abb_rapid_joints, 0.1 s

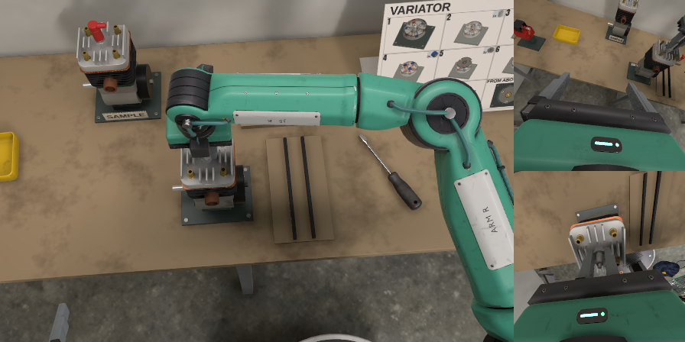R joints 113 13 -109 70 -64 86 83, 678 -34 251, 0 0 -100, -50 -86 0, 20. L joints 50 58 -6 124 -105 95 20, 546 352 362, 72 -29 -64, -38 -93 -1, 110. Torso joints 556. Base. Camera 305 87 1113, 31 -20 -93, -55 -83 -1
T_ROB_R: MoveAbsJ [113.4,12.7,-108.7,70.3,-64.1,86.0,83.1], vmax, fine, tool0;
T_ROB_R: g_MoveTo 19.6;
T_ROB_L: MoveAbsJ [50.2,58.4,-5.8,124.3,-104.8,94.9,20.2], vmax, fine, tool0;
T_ROB_L: g_MoveTo 110.0;
Set_torso [556.4];
Set_base [0.0,0.0,0.0];

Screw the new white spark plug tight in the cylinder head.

T_ROB_R: MoveAbsJ [115.7,11.8,-112.8,70.3,-60.4,84.5,112.9], vmax, fine, tool0;
T_ROB_R: g_MoveTo 0.0;
T_ROB_L: MoveAbsJ [50.2,58.5,-5.8,124.3,-104.8,94.9,20.2], vmax, fine, tool0;
Set_base [-0.1,0.1,0.0];
